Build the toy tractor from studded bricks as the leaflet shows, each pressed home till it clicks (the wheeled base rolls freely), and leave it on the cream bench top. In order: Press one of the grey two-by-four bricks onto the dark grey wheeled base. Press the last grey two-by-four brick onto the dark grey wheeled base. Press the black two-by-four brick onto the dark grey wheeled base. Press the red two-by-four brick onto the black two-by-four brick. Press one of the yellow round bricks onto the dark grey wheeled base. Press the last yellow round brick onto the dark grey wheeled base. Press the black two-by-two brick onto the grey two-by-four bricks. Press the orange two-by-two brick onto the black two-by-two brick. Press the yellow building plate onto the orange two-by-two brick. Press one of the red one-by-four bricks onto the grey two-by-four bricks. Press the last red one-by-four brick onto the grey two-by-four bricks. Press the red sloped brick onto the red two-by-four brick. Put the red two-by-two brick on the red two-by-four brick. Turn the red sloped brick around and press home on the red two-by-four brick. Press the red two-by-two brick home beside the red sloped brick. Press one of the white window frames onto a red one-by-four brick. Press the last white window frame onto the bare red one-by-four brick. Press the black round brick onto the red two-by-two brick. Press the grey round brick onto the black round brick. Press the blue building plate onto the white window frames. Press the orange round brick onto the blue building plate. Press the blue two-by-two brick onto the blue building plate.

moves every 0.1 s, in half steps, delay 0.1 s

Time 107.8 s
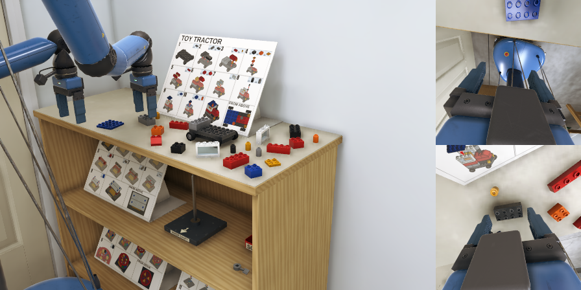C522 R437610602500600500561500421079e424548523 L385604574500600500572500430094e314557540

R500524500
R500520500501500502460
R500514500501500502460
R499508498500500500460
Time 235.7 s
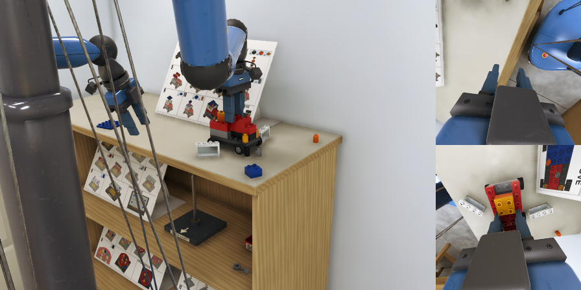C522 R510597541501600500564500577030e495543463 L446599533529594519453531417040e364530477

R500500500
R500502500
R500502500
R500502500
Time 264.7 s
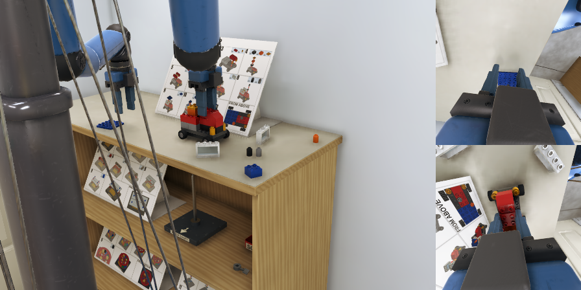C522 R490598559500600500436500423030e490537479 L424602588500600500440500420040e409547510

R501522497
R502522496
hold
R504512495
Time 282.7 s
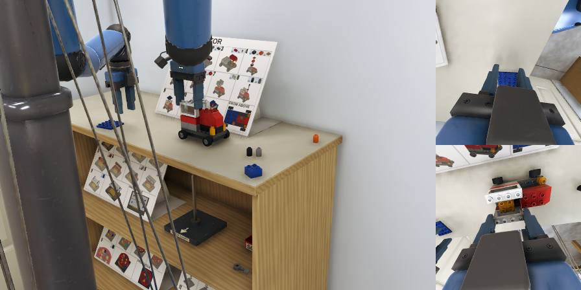C522 R477592562500600500577500436062e485535482 L424602588500600500440500420040e409547510

R502518499
R502520499
R502520499
hold
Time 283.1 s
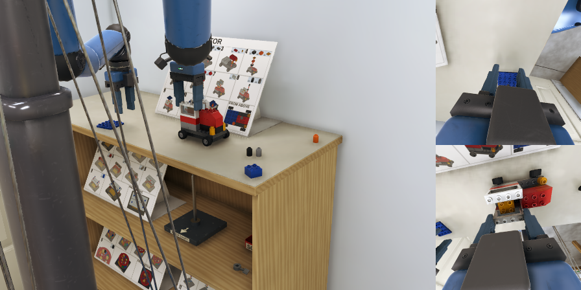C522 R477593562500600500577500436062e485535483 L423602588500600500440500420040e409547510

hold
R502512496
R502502496
hold
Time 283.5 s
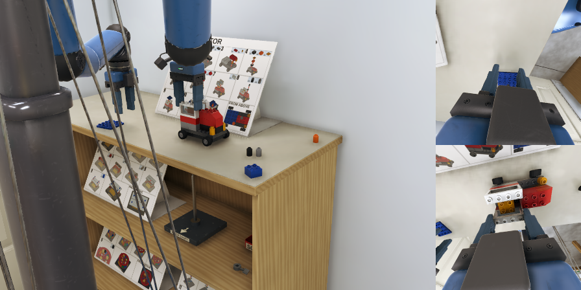C522 R477593562500600500577500436062e485535482 L424603588500600500440500420040e409547510

hold
hold
R502500499500500500510
hold
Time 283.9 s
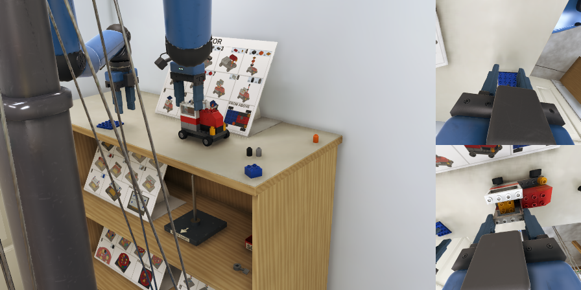C522 R477593562500600500577500436062e485535482 L424602588500600500440500420040e409547510

R500500500
hold
hold
hold
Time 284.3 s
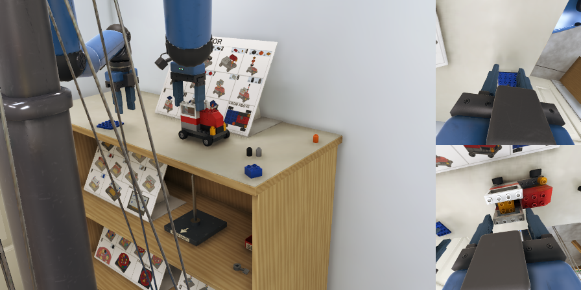C522 R477593561500600500577500436072e485535482 L424603588500600500440500420040e409547510

R500496500
R500478500
R502458499500502500500
R515450486500514500500
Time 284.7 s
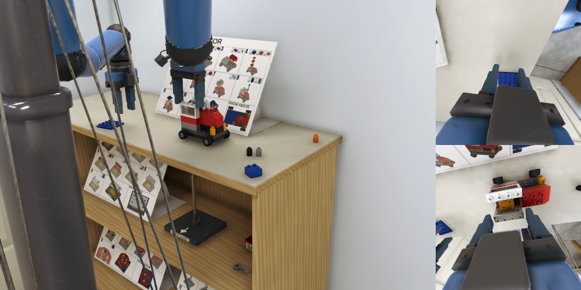C522 R477590561500600500577500436072e485535482 L424603588500600500440500420040e409547510

R534452471500530500460
R560472448500546500460
R584494429500558500460
R594514419498564501500
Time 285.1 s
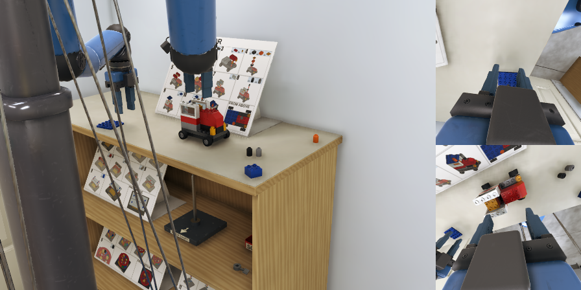C522 R485582555500600501562501421072e488538477 L423603588500600500440500420040e409547510

R594526419499562498461
R590540421499560498500
R586552426499558498500
R574568437499554498500
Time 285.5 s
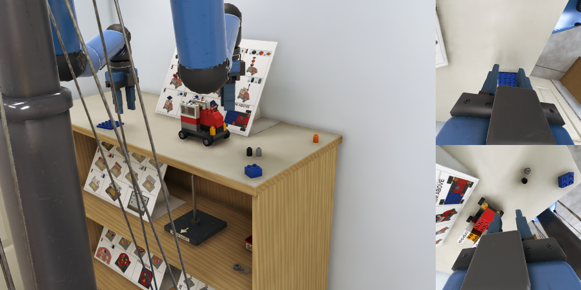C522 R507589536499600501513501401032e493544460 L424602588500600500440500420040e409547510

R561578450499546498500
R539572468499530498500
R519556484500516500500
R506536494500508500500
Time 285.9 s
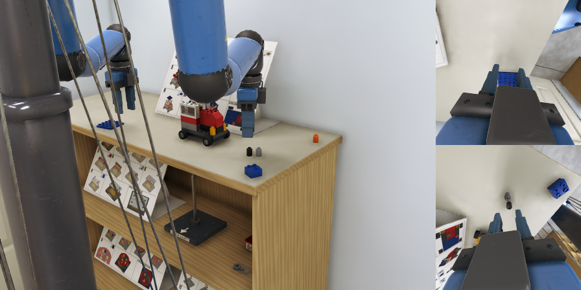C522 R519604526500600500484500401031e494546451 L424602588500600500440500420040e409547510

R501520497
R500508500
hold
R500500500
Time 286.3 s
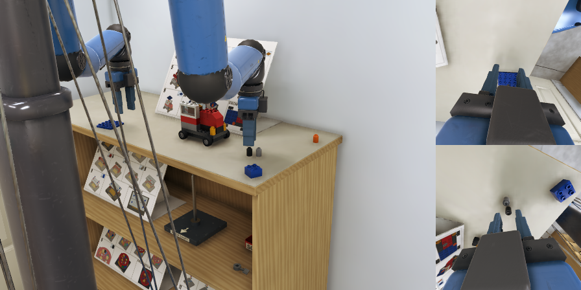C522 R519608526500600500481500402031e494546450 L424603588500600500440500420040e409547510

hold
hold
R500506500
R500514500
R500522500
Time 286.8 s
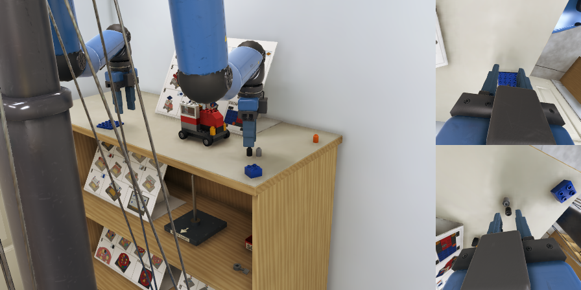C522 R519609526500600500481500402031e494546450 L424603588500600500440500420040e409547510

R500526500502502499500
R500522500
R499516498500500500469
R500512500
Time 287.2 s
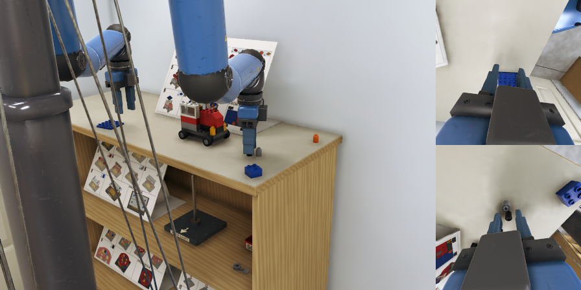C522 R519614526500600500481500402031e494546450 L424603588500600500440500420040e409547510

hold
R500502500
hold
hold
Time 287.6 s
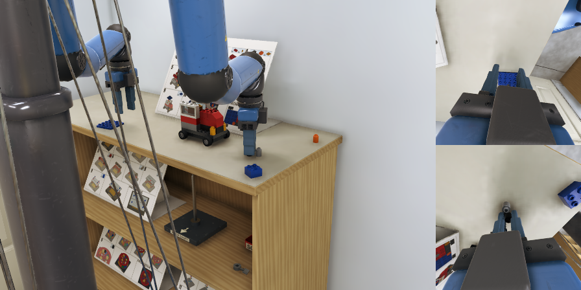C522 R519616526500600500481500402014e494546451 L424603588500600500440500420040e409547510

hold
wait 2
R499478498
R498452501
R495422508500504500500
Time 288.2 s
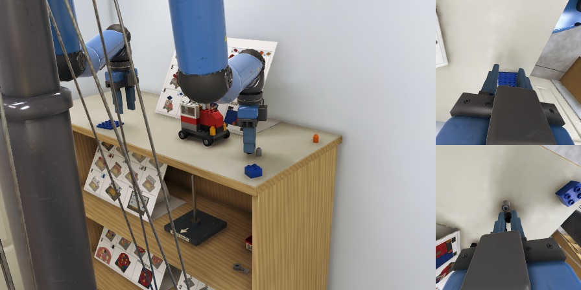C522 R519612526500600500481500402014e494546450 L424603588500600500440500420040e409547510

R487400517500510500500
R468398540500520500500
R450412565498528501500
R435432583498532501500
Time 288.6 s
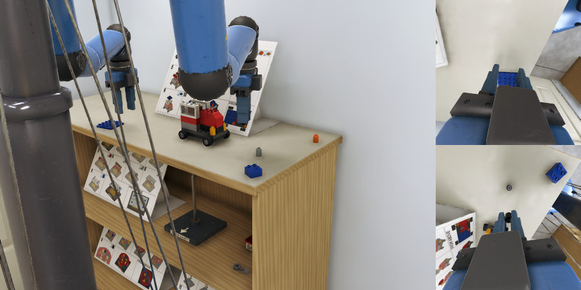C522 R514592532500600501470501405014e494546453 L424602588500600500440500420040e409547510

R429454591500536500500
R427478592500538500500
R432496585501536502500
R451516562501528502500
